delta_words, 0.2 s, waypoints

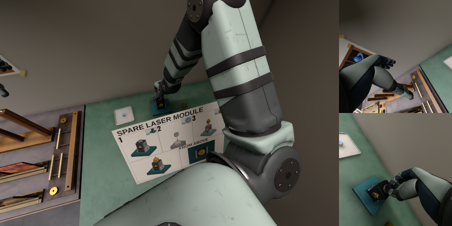R -47 566 423, 0 100 -1, -45 1 90, 8, tips 12 30 104, 20 52 105, 5 49 104, -8 34 50. L -412 259 244, 0 100 0, 48 0 -88, 81, tips 13 10 103, 18 -89 104, 3 -89 105, -11 -90 102. Base. Head -29 60. Camera 684, 0 87 49, 100 0 0

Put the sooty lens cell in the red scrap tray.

R right 3 up 10 away 1 cw 2 close 8t502511496i498492497m500495498r500501498 L right 0 tipaway 0 B500500500
